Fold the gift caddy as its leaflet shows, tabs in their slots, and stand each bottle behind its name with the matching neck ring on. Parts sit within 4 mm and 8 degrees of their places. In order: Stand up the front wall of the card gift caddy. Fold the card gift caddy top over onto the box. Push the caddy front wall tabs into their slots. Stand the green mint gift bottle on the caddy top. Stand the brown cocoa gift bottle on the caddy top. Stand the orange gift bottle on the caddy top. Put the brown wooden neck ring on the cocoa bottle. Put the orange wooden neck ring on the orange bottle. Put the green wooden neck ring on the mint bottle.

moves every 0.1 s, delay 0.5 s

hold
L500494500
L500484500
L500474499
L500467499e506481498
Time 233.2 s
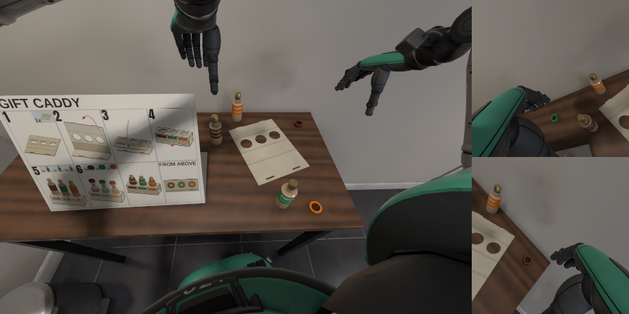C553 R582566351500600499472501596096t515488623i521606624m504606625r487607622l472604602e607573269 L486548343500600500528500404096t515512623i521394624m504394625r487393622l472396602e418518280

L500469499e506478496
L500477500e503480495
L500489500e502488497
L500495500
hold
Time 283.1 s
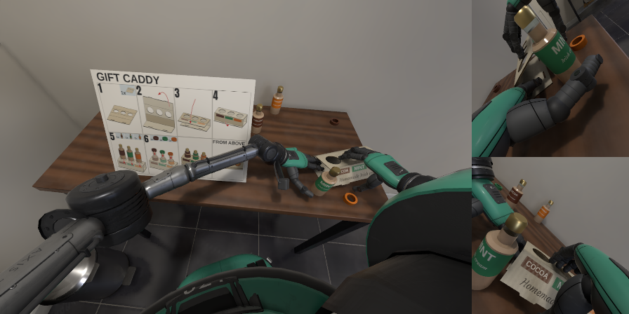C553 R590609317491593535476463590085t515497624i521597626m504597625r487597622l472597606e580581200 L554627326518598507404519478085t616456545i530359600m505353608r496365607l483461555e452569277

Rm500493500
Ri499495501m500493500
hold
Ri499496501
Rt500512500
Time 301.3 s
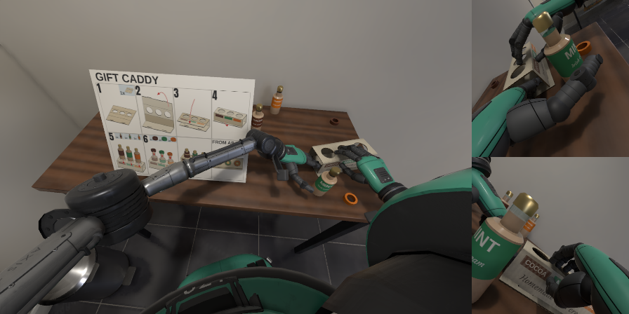C553 R588613325486579560481438577029t516552619i521596624m505597625r487597622l472597606e583577198 L551624325517598497405516474084t616456545i534358598m504357614r493370611l483461555e451568276

hold
Li497499499
R501500500500500500500t499500500 L501500500500500500500
L500500500
Rm500495500
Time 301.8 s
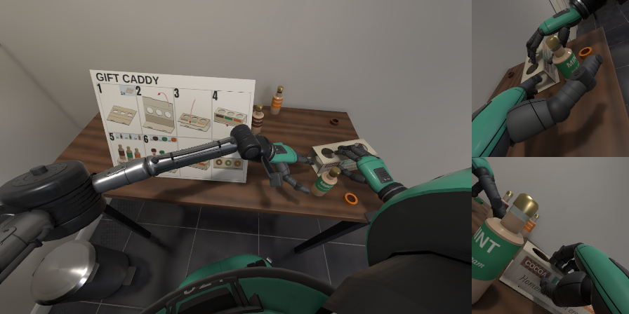C553 R589613325486579560481438577033t521548621i521596624m505597625r487597622l472597606e584578198 L539612318516599499410514460082t616456545i531358598m503361616r493373613l483461555e432565278

Rt500503497
Rt499501498m500497500
Ri500497500
R501495499499501500500t499499501i500499500m500499500 L499497498500499500500
R501486497498501500500t501499502i500501500m500501500 L496492495500497499500
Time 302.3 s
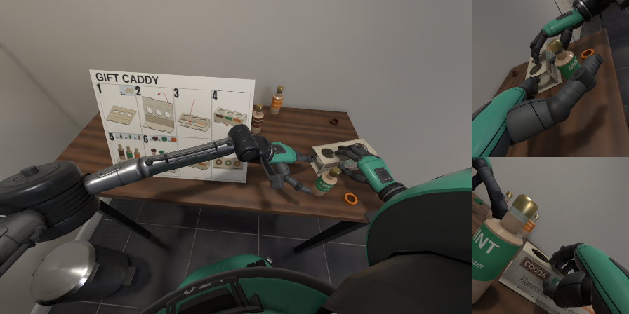C553 R588612325486579560481438576031t517549621i521594625m505595625r487597622l472597606e583578198 L538611317517599500410515458082t616456545i527357597m503361616r493373614l483461555e430564277

R501471495495501499500t501497502r500501500l500501500e521473491 L494488492501496499500
R499459495490501498500t499480503i500506500m500507500r500507500l500505497e523472494 L493487490501495499500
R499457496489501498500t498468503i500509500m499511500l500507496e512487499 L495490492500496499500
R500463497490502498500t498459503r500507500e500505504
R501477498493502499500t499463501r500505500l499506497e496511505
R501490499t500475500i500503499e498506503 L500500500
Re500501501
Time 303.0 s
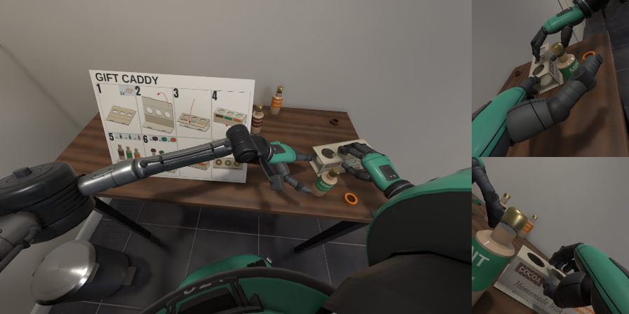C553 R589607324487581558482441579031t517548621i521594625m505595625r487597622l472597606e588572196 L537609315518598501412516455082t616456545i527357597m503361616r493373614l483461555e427564276

Ri500502500
Rt500499500
hold
hold
R499499500i500498501
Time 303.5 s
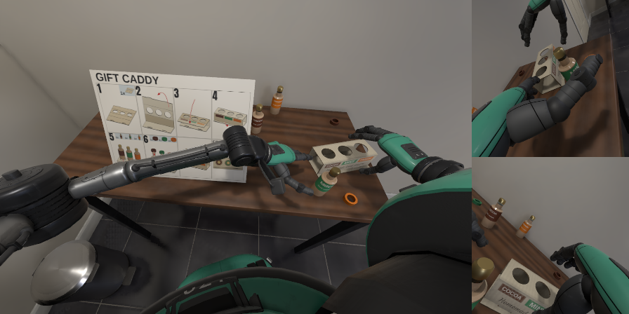C553 R589592322491589545482454587091t515499625i521604624m504606625r487607622l472603603e590571197 L535606314518598501414517452082t616456545i527357597m503361616r493373614l483461555e425564275

Ri500497501
R499499499i500496501m500499500
Ri500496501m500498500r500499500l500499500
Ri500498500m500497500r500497500l500498501
Ri500504498m500497500
Rt500499500i501506498r500495500l500498502
Rt500497499i502508497m501501500r500477498l500490504
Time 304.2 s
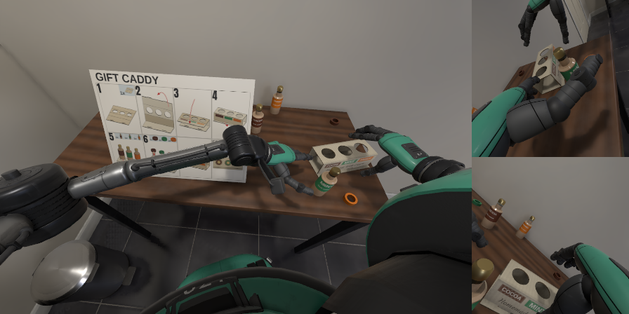C553 R589592322491588546482453587095t515495625i521604625m504606625r487607622l472604602e590570197 L535606314518598501414517452082t616456545i527357597m503361616r493373614l483461555e425564276

Rt500495499i503508498m502503500r501444479l504459503
Rt500494499i502508498m502504500r503442454l507440480
Rr503464449l506451454
Rr502490466l503479456
Rl501499475
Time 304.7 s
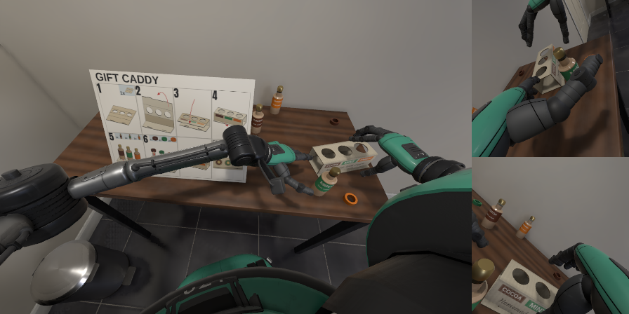C553 R589592321491588546482453587091t515494625i521597627m504602625r487603622l472603603e590570196 L535606314518598501414517452082t616456545i527357597m503361616r493373614l483461555e425564276

Rr500501497l501500495
Rr500500498l501500498
Rr500500499l500500498
R499499500500499500500t500509501i500492501m500495500 L497498500
R498498499500497500500t500515501i500487501m500489500e500502502 L491493499501499500500
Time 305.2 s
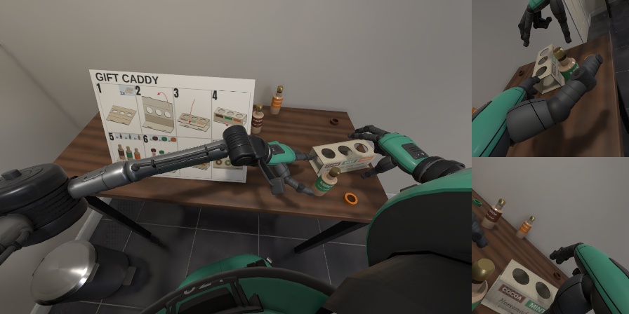C553 R589592321491588546482453587096t515488623i523606624m506606625r490540570l479538568e590570197 L535606314518598501414517452082t616456545i527357597m503361616r493373614l483461555e425564276

R496496498499493499500t500515501i500486501m500487500e500505504 L482486498501498501500
R493494496498488498500t499513500i500488500m500488500e501508508 L473478497501497501500
R491492495498484497500t500506500i500489500m500488500e503510511 L466472497500497501500
R490491494498482497500t500507500i500496500m500489500e506509513 L462470496500497501500
R490490494498482497500i500496500m500495500 L460469496501497502500
R489490494497481498500t500503500i500499500m501500500 L460468496501496502500
